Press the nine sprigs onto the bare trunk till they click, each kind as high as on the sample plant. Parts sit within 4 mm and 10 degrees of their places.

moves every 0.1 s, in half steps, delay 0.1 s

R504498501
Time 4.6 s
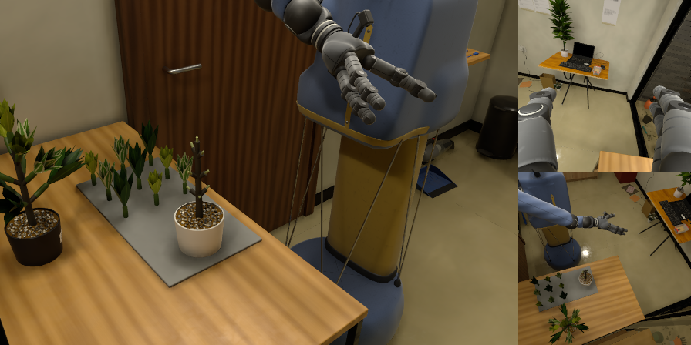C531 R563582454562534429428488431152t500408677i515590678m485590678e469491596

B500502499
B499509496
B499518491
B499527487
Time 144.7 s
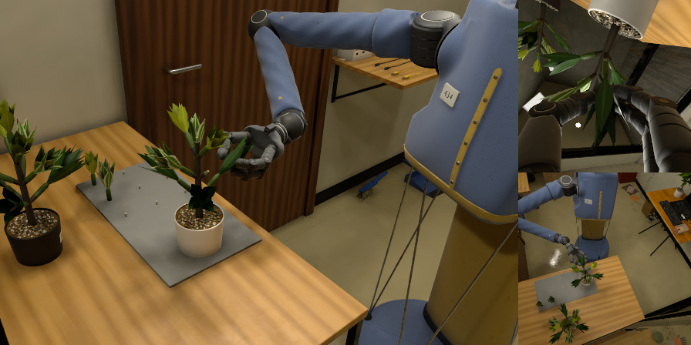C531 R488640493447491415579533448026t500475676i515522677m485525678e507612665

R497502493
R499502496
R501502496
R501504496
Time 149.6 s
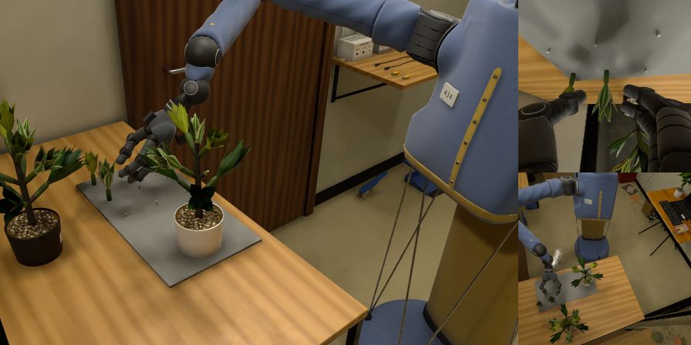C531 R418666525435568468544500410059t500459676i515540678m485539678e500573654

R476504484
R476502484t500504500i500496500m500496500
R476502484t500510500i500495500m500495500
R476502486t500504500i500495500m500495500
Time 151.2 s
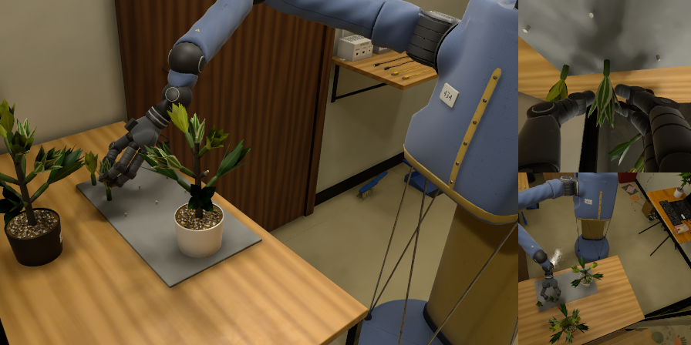C531 R408668520434569468543500410028t500475675i515525677m485526677e496573646

Rt500520492i500482494m500482494
Rt500520492i500482494m500481494
hold
hold
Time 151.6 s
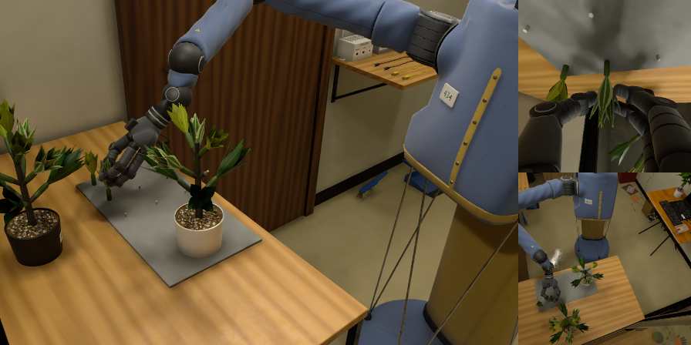C531 R408668520434569468543500410022t500479675i515522677m485523677e496573646

hold
hold
R502494500t500519493i500483494
hold
hold
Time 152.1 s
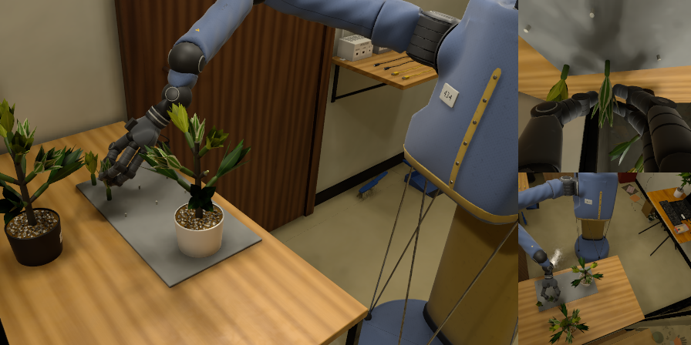C531 R408668520434569468543500410020t500480675i515522677m485522677e497573647

hold
R504488501
R502480500
R502472500
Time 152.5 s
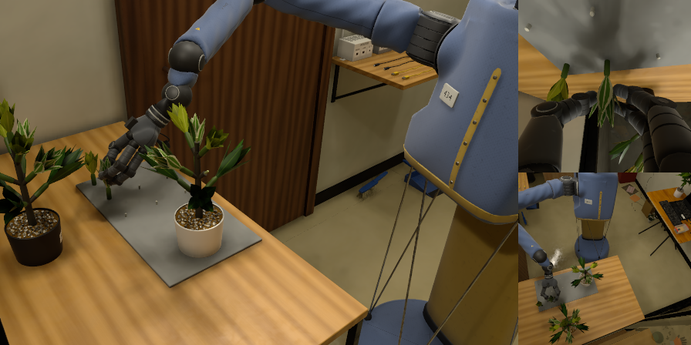C531 R408666520435569468543500410022t500478675i515522677m485523677e497573647

R504464499502500500500
R514452498504500501500
R526438500506498501500e506464499
R544424501512496502500
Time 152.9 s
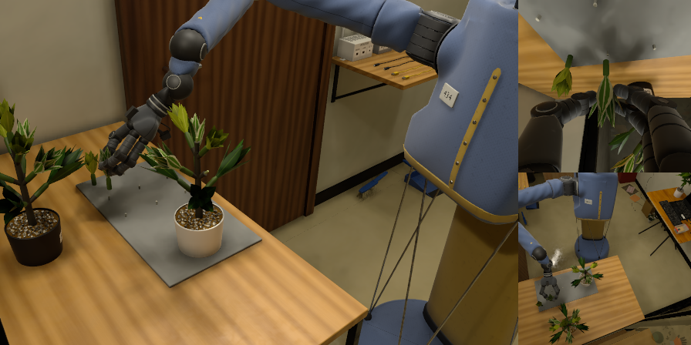C531 R411655521434569470544503410024t500477676i515523678m485524678e498567648

R559416501515496504500
R569416501515496504500
R573420501518494503500e513442492
R575422500518494503500e514434486
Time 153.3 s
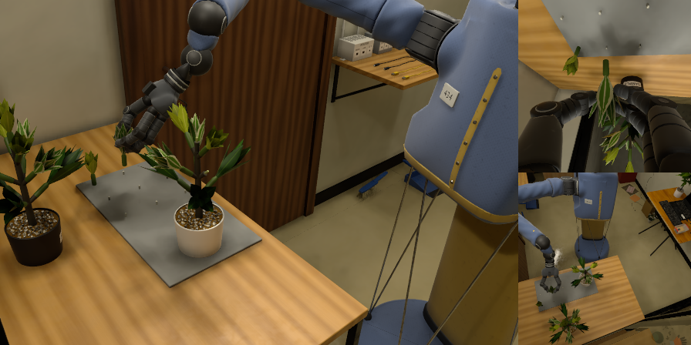C531 R424639522433570474548513413025t500477676i515523678m485525678e501555648

R579424498518494503500i500481493m500480493
R582426497518494503500
R582430493518494503500
R585434489518494503500e513434468
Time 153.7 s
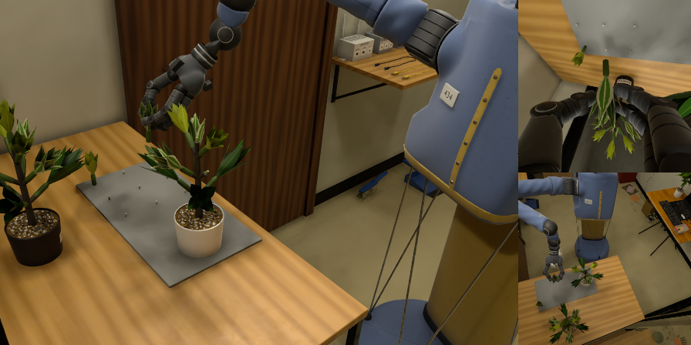C531 R444622521432571480552527419025t500477676i515523678m485525678e505542644

R587436486516494503500e516432462
R590440480514494502500e516434460
R592444472514494504500
R593452464511492506500
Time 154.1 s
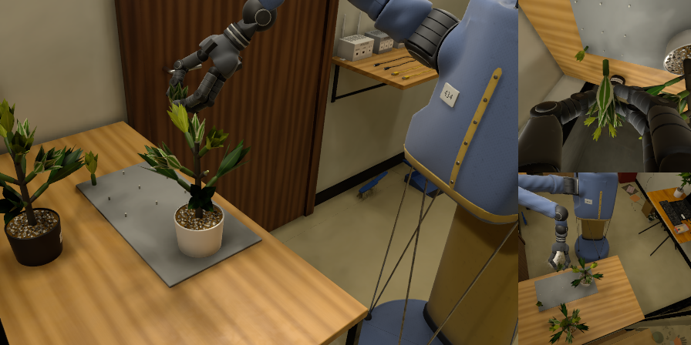C531 R460611518431570483555535424025t500477676i515523678m485525678e509526635

R592464454509490508500e516438436
R588476443506488511500e535410419
R584486432506486513500e553390399
R575500423505484517500e538418389
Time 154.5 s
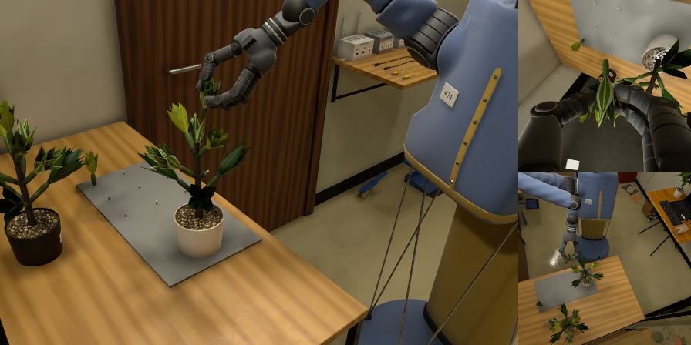C531 R479605506426565480558544431025t500477676i515523678m485525678e517505616

R562512419503482521500e510462384
R546526416500482522500e493488377
R536530417500480524500e491500367
R531536418502480525500e494510359
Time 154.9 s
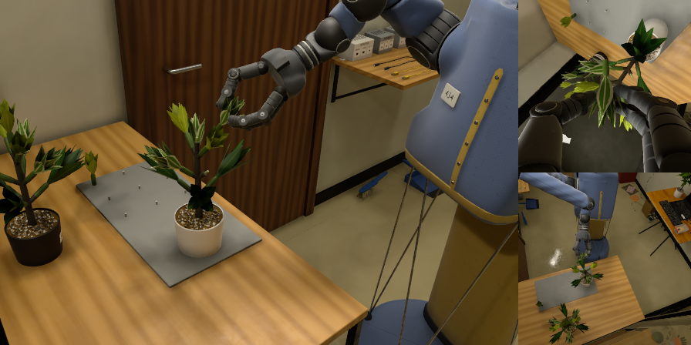C531 R489610487420552470558555440025t500477676i515523678m485525678e518499586

R527534421502482525500e504512359
R521532432500486522500e528498363
R512528449501488520500e538492378
R505522466502490514500e530498416
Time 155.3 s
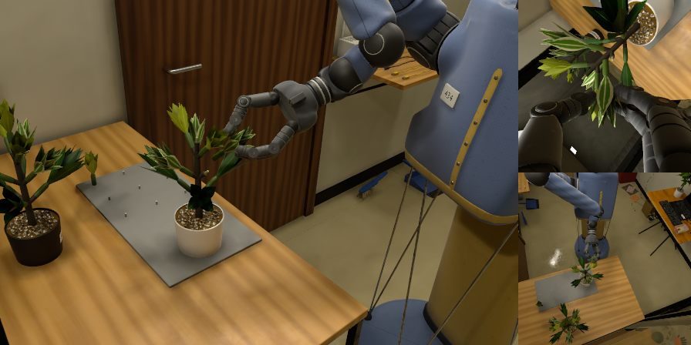C531 R493617472416538461554566447025t500477676i515523678m485525678e525498555

R501516482500494510500e517504446
R499508494e504506476
hold
hold
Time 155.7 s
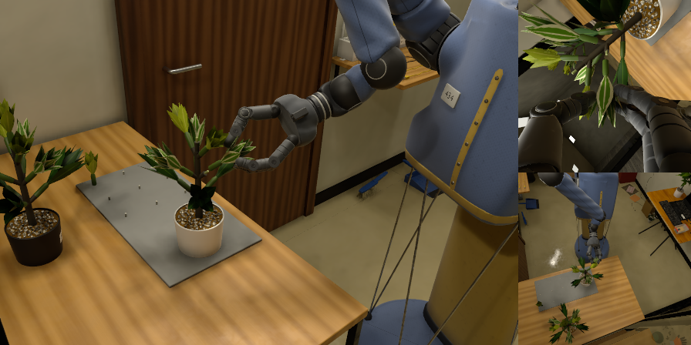C531 R492620470415534459552568449025t500477676i515523678m485525678e528498547

hold
hold
hold
hold
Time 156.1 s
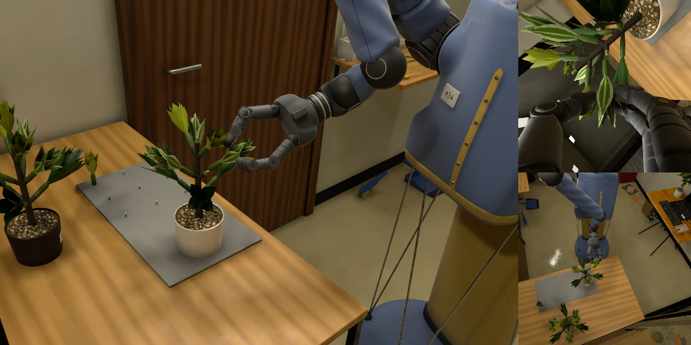C531 R492620470416534459552568449025t500477676i515523678m485525678e528498547

R504500499
hold
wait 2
R502498500e494500509
R500500502498500498500e499494516
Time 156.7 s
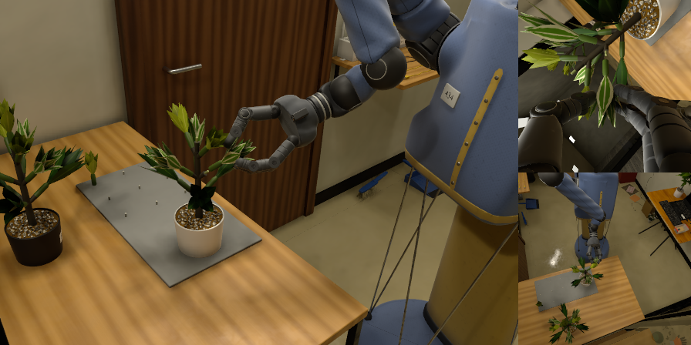C531 R492620470416534459553568449025t500477676i515523678m485525678e528498546

R499500504499500496500e501490520
R499500506499500496500e500488524
R497500506499500496500e496494526
R497502504e488502524
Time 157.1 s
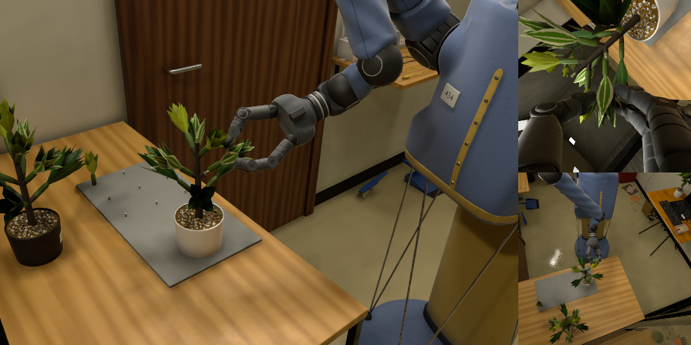C531 R492621471417536458554566448025t500477676i515523678m485525678e530495549

R498504502e480506521
R500504502e482508513
R500502502500500500500e488506510
R500500500
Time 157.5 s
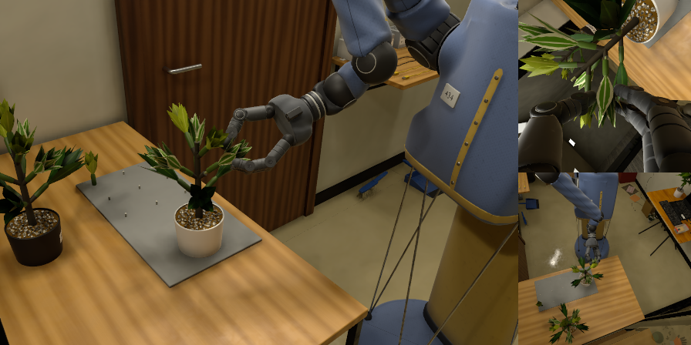C531 R490622472417537458555565448025t500477676i515523678m485525678e528496551

R500500500
R498502500
R496504499
R498504502
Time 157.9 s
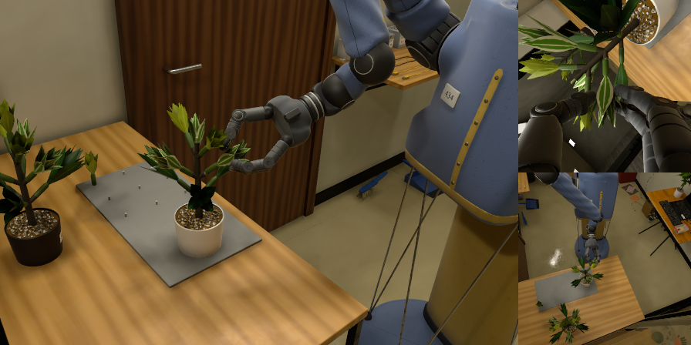C531 R489623472417537458555565448025t500477676i515523678m485525678e527497552

R500504502
R500502500
R504498499
R502496498
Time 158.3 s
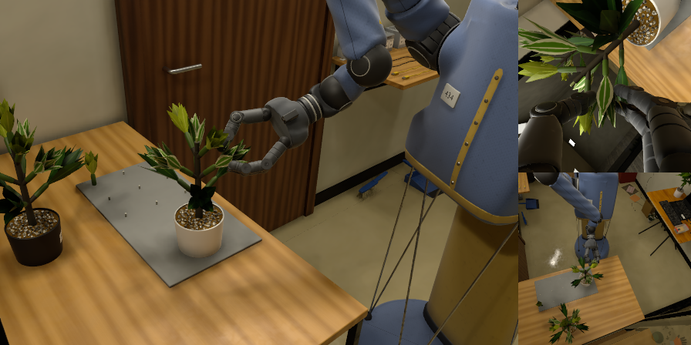C531 R489624472417537458555565448025t500477676i515523678m485525678e526497552

hold
hold
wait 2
R504496499t500519493i500482494m500481494
R506496501t500509497i500492497m500491497
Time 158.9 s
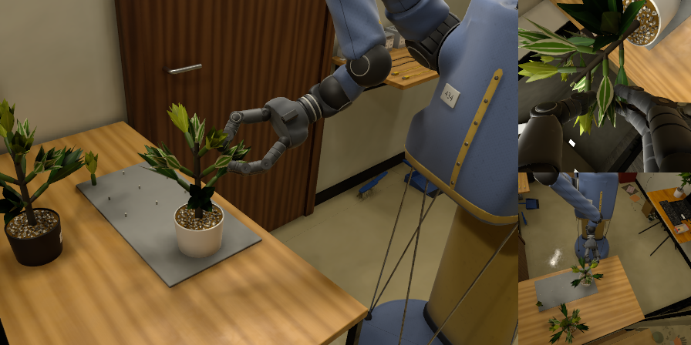C531 R489623472417537458555565448026t500477676i515524678m485525678e526497552

Rt500499500i500501500m500501500
Rt500498500i500502500m500502500
Rt500497500i500502500m500502500
Rt500497500i500503500m500503500
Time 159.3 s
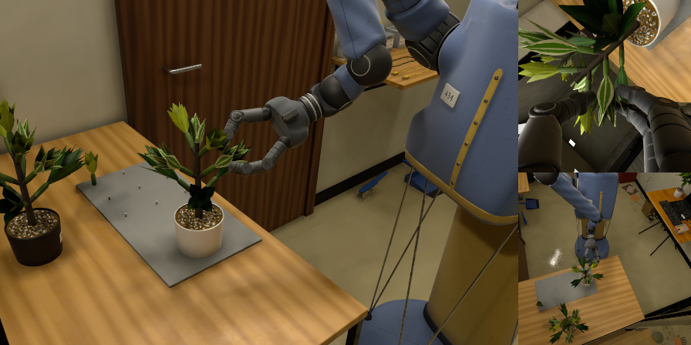C531 R489623473417537458555565448031t500474676i515527679m485528678e527497552

Rt500491500i500508500m500508500
Ri500509499m500508499
Ri500505499m500504499
R506500501t500504500i500495500m500495500
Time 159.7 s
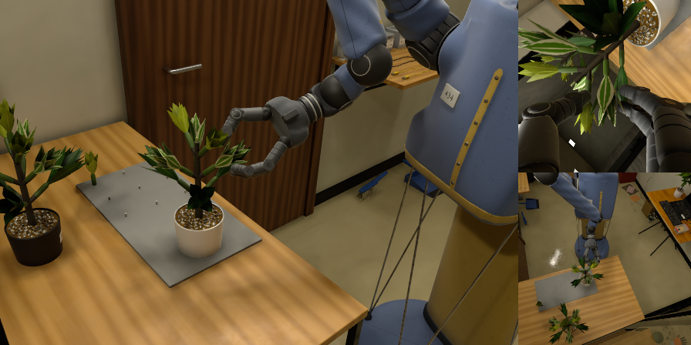C531 R489623473417537458555565448047t500465676i515535678m485535678e527497552

R512508514500498500500t500504500i500496500m500496500
R516518527502496498500t500504500i500495500m500496500e486508514
R506530539503494496500t500500501i500499500m500499500e477510541
R495538546505492495500t500506499i500495499m500495499e450526587
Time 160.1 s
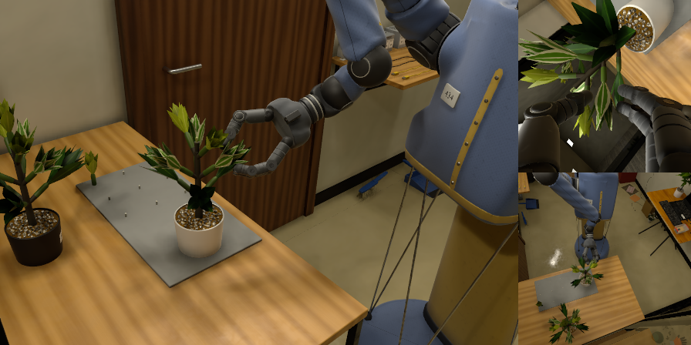C531 R490629479419539456558565451038t500470677i515530678m485531678e525497554

R490540547505490493500t500515495i500489497m500489497e427546630
R489536545505490493500t500501500i500499500m500498500
R490532539505492493500
R492530535505492493500
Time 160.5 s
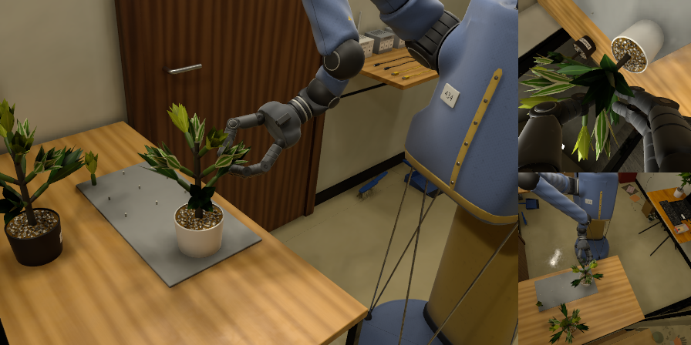C531 R487637488424544453564564456030t500474676i515527678m485526677e512507580

R493530533503492494500i500501501
R490530537503492494500t500498500
R488530539503490492500t500499500i500499500e468598675
R488530539503490492500m500499500
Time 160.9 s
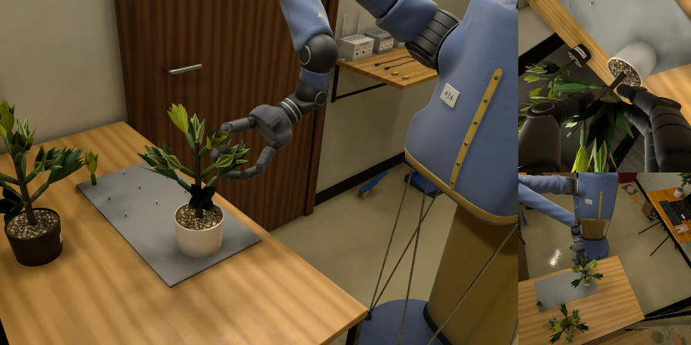C531 R484645498429550450570561463035t500471677i515528678m485529678e503523610

R488530539501492492500m500498500
R483532542501492492500
R481536546502492490500e516600652
R476540551502492488500e526594640
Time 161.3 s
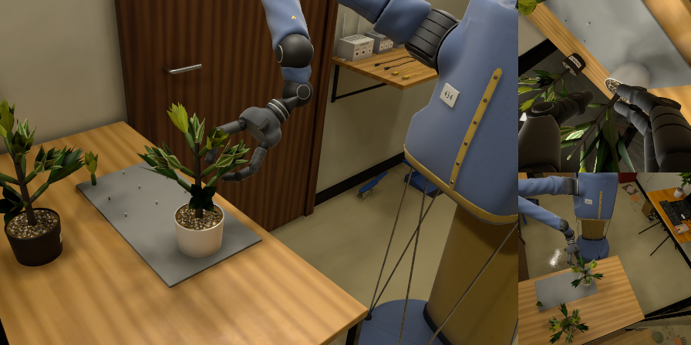C531 R480653506434555448575558467034t500471677i515528678m485528678e503542640

R468546562500494488500e538592640
R460552571497498483500e547588635
R452550573493504483500e550584617
R449542569491510482500e550596607
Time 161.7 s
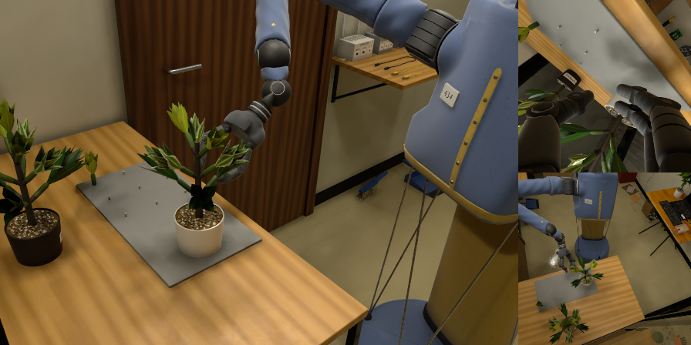C531 R471664521441561447581548466034t500471677i515528678m485527678e511559666

R442532560486518484500e544606590
R437524553484524485500e536590566
R435518542484526487500e529570547
R432510534481528491500e516554527
